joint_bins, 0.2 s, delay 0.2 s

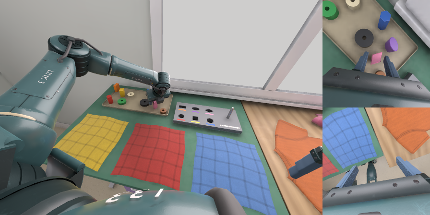R joints 106 69 -89 131 -76 98 -117, 328 -257 965, 0 0 -100, 0 -100 0, 110. L joints 103 35 -126 88 -109 68 106, 580 285 828, 34 36 -87, 72 -69 -1, 45. Torso joints 317. Base. Head 24 41. Camera 106 34 1253, 69 31 -66, 41 -91 0

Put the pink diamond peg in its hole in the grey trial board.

128 128 128 128 128 128 128 255 128 128 128 128 128 128 128 104 128 128 128 128 128 128
